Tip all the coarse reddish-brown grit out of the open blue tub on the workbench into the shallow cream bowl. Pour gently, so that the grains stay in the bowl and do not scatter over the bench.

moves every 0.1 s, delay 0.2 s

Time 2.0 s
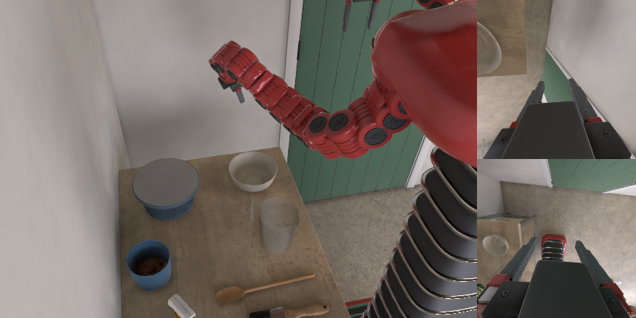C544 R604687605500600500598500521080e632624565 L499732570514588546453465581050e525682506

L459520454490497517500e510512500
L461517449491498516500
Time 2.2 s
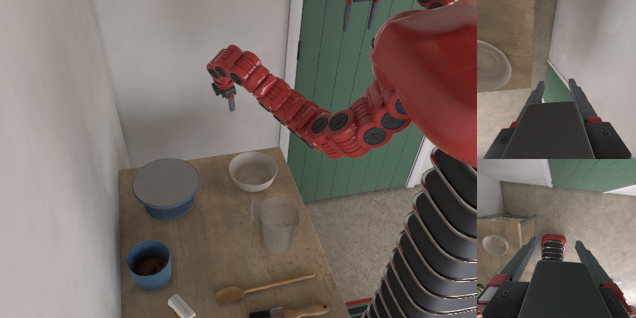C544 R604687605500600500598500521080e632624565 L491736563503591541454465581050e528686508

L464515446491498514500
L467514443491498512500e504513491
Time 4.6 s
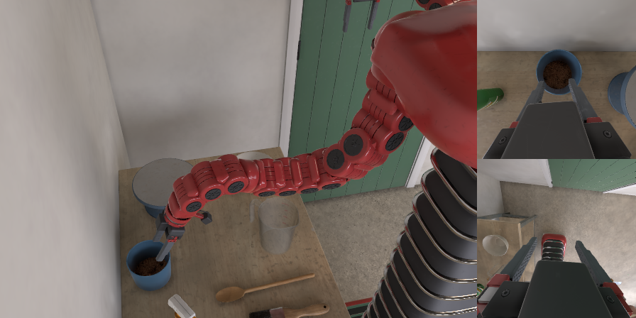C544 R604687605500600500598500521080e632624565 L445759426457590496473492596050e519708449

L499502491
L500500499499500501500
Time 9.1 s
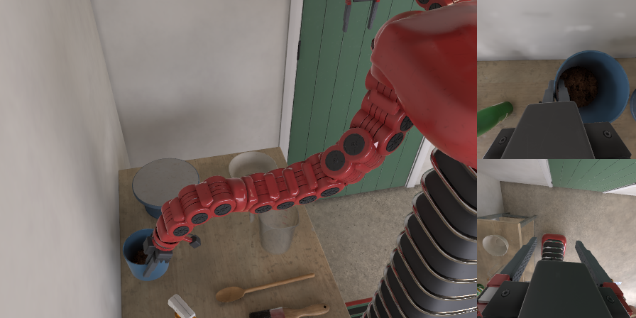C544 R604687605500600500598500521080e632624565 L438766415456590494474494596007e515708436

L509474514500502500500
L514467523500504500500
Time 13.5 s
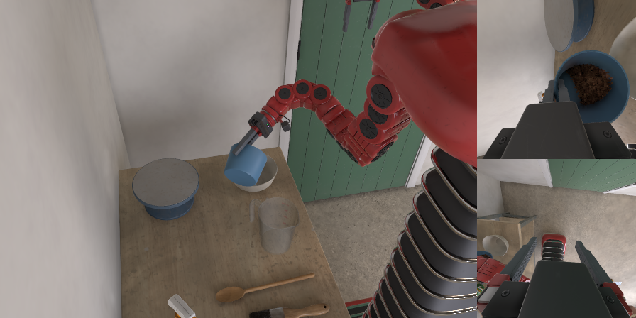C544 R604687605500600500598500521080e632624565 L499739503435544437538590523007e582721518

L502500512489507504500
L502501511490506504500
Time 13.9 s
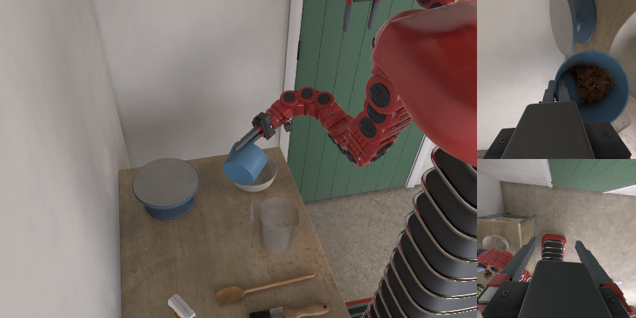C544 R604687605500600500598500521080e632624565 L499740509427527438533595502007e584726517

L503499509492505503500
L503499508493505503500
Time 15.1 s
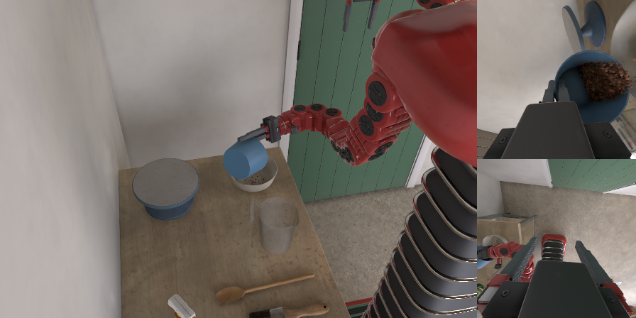C544 R604687605500600500598500521080e632624565 L502741520415498448517594470007e587734515

L505498507493504503500
L506499507493504504500
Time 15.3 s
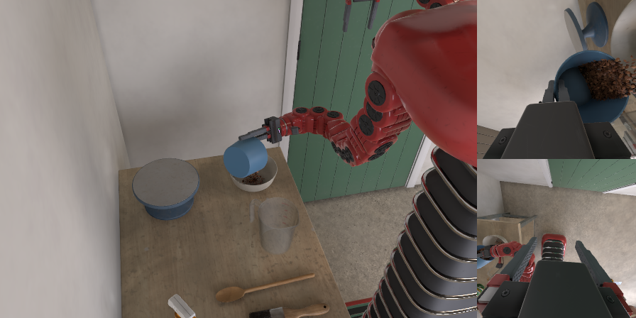C544 R604687605500600500598500521080e632624565 L503741522413494451514593465007e588735514

L506500507493504504500
L505500507493505503500
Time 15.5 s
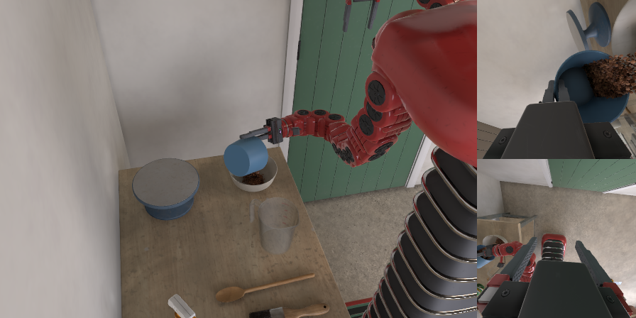C544 R604687605500600500598500521080e632624565 L503741523412490453511591460007e589736513

L505499507493505503500
L506499507493504504500
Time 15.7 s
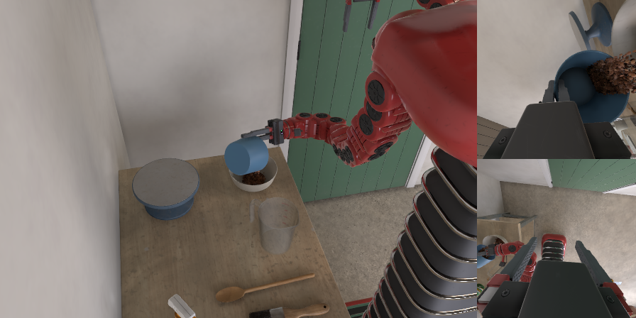C544 R604687605500600500598500521080e632624565 L504741524411487456508590457007e589737513

L506500506493504504500
L506500507494504504500
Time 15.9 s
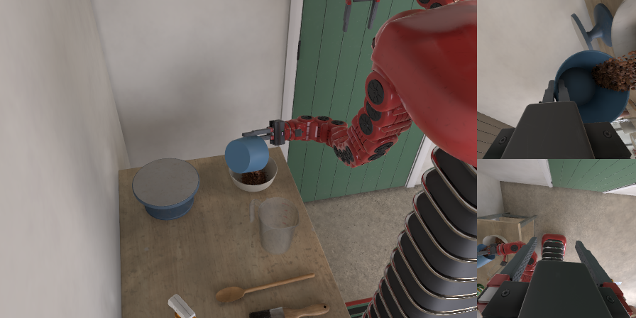C544 R604687605500600500598500521080e632624565 L505741526410482460504587451007e590738512

L506500507494505503500
L505500505494504503500
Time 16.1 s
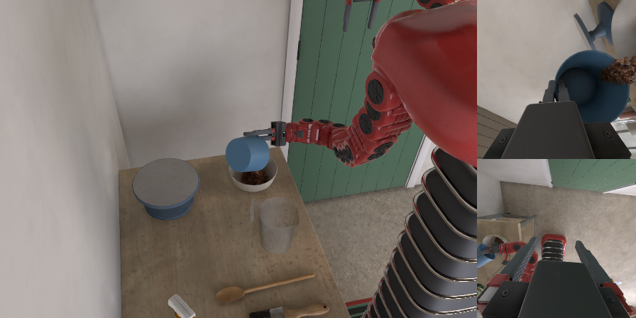C544 R604687605500600500598500521080e632624565 L506741528410478463500585447006e590739512

L504500503495503502500
hold
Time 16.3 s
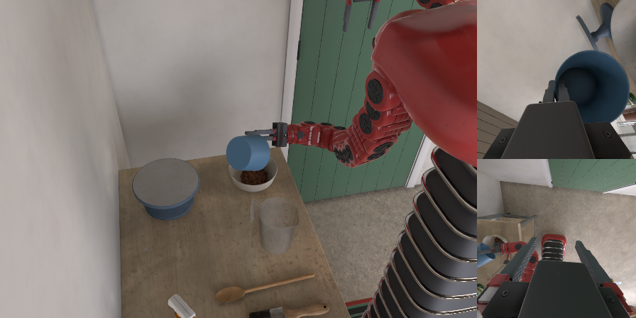C544 R604687605500600500598500521080e632624565 L507741529409474467497583444006e590740511

hold
hold
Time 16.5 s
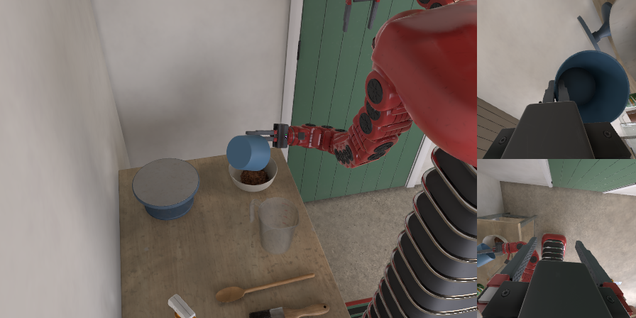C544 R604687605500600500598500521080e632624565 L508742530409472469495581442006e590741510

hold
L498497495503499500500
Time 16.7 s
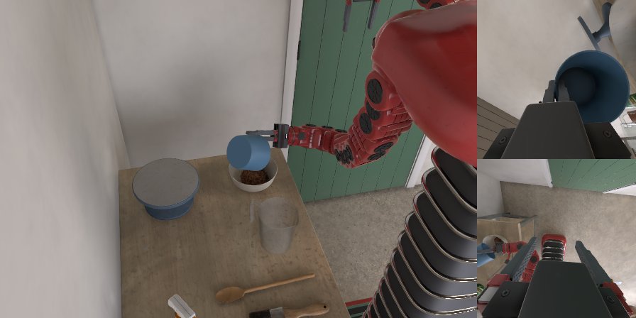C544 R604687605500600500598500521080e632624565 L508742530409472470495581441006e591741510

L494494491506497499500
L488491483511493498500
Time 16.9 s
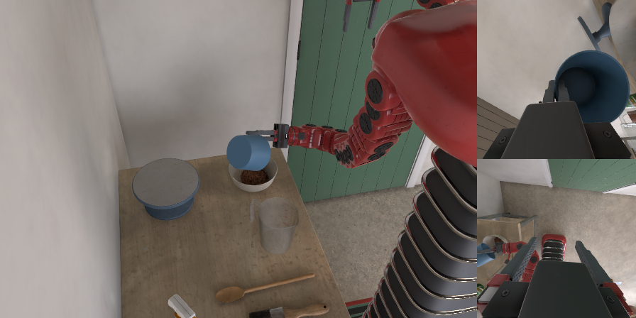C544 R604687605500600500598500521080e632624565 L508742530409472469495581442006e591741510

L484490477515491498500
L482489473518490497500
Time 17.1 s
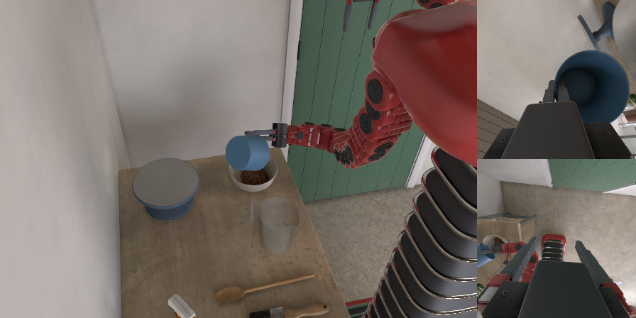C544 R604687605500600500598500521080e632624565 L507741529409474467496583444006e590741510

L482489471519490497500
L482490470518490497500e488487508
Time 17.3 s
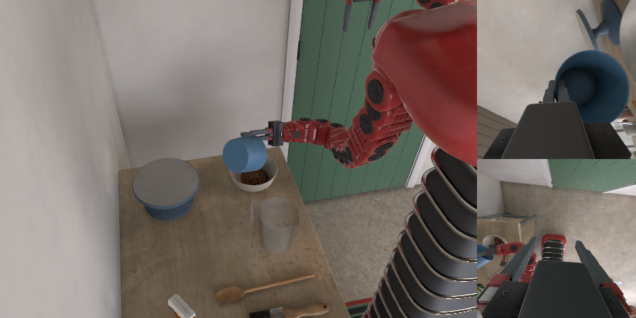C544 R604687605500600500598500521080e632624565 L503739524411480458501589455006e588739511

L482491469518489497500e487487508
L480492468519489497500e484487506
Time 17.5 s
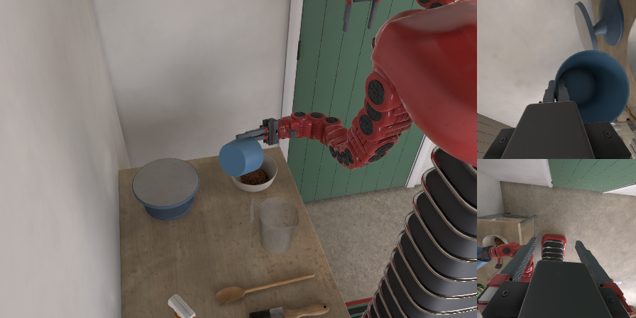C544 R604687605500600500598500521080e632624565 L499737518414488450506594467006e586738511

L480493468519490498500e482488503
L480495466519490498500
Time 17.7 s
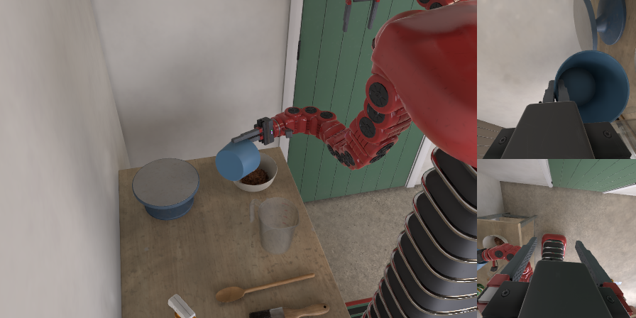C544 R604687605500600500598500521080e632624565 L496736512418496443510597479006e584735512

L481496464519490498500
L480496462519490498500
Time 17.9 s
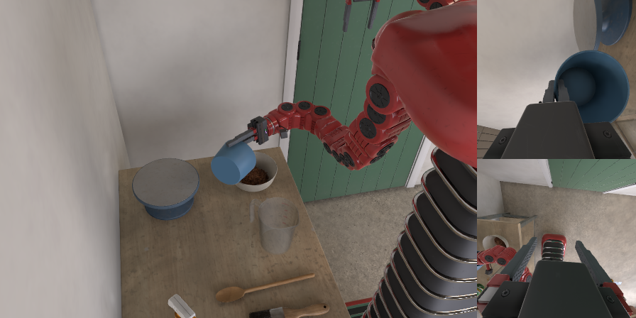C544 R604687605500600500598500521080e632623565 L492735506421505438513599492006e581733513

L480497460518491499500
L479498459518491499500
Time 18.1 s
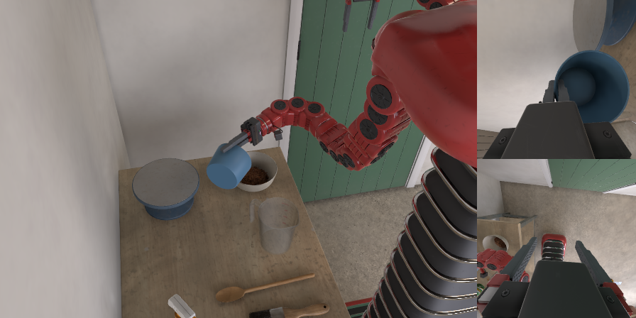C544 R604687605500600500598500521080e632623565 L488735499426514434514599505006e577731512

L479499458518491499500
L478500457518491499500
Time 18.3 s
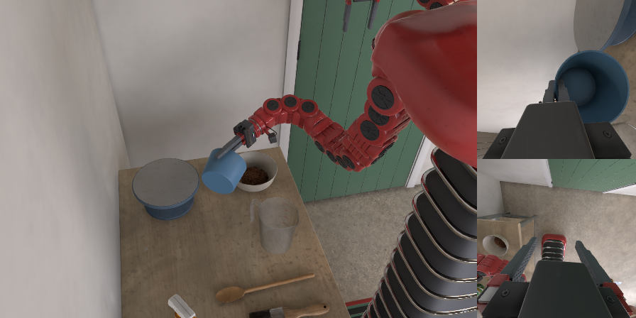C544 R604687605500600500598500521080e632623565 L484734492430523432514597518006e573729511

L479502457518491499500
L479503457519491500500e471485490
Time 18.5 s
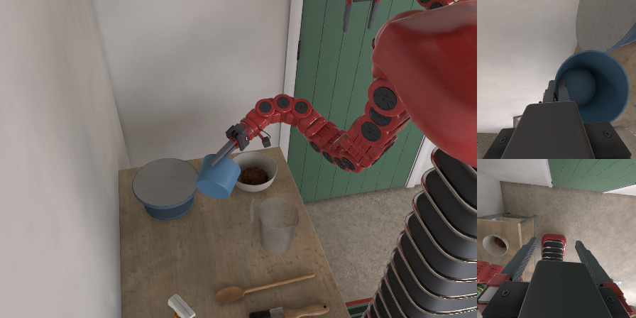C544 R604687605500600500598500521080e632623565 L480735484434532432514594530006e569727509

L479503457519491500500
L478505458519491500500
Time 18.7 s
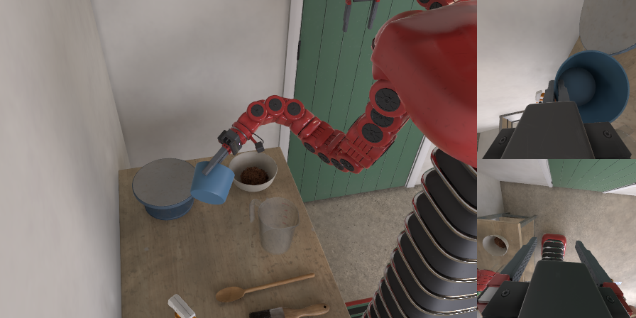C544 R604687605500600500598500521080e632623565 L475735476439540432512590542006e563724507

L478506458519492500500
L478508459519492500500
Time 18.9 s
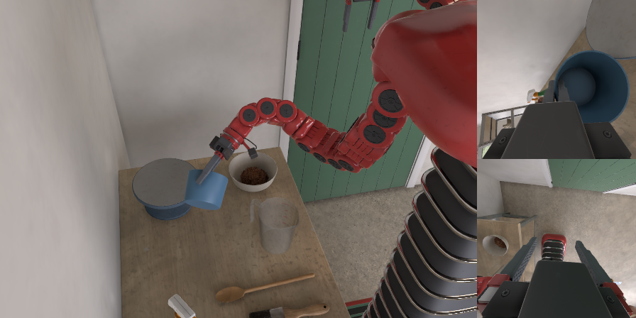C544 R604687605500600500598500521080e632623565 L472736470442547433510585551006e558721505

L479509460519493500500
L479511461519493501500
